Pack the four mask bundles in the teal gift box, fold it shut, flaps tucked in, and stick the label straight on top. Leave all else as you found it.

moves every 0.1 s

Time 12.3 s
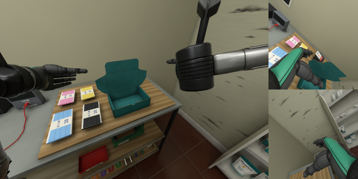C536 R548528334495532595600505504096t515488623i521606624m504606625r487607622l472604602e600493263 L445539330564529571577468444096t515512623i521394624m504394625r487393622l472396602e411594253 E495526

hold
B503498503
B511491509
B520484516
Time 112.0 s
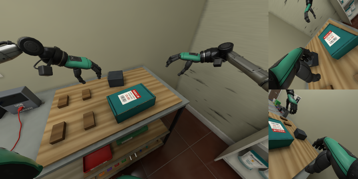C541 R557568372456587524424450541075t515502624i521591626m504591625r487592622l473592608e593546271 L442565344494597525413507451060t515491625i521416625m504415626r487415622l472413609e374528255 E513532

hold
hold
hold
hold
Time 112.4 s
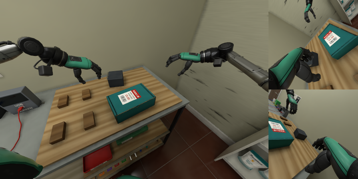C541 R557568372456587524424450541075t515502624i521591626m504591625r487592622l473592608e593546271 L442565344494597525413507451060t515491625i521416625m504415626r487415622l472413609e374528255 E513532

done
